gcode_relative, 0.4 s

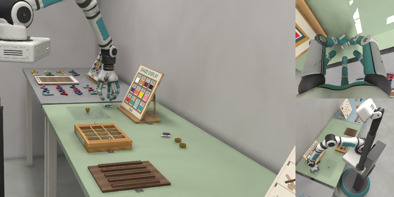R 422 471 914, 0 0 -100, -54 84 0, 53, tips 0 -35 147, 32 -10 146, 20 28 147, -20 28 147, -33 -11 147. Base. Camera 557 -1706 1394, 4 98 -21, 100 -3 6

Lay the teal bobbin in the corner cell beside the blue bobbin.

G91 G1 X3.4 Y-1.8 Z-33.1 A-0.1 B0.0 C0.5 S52.2
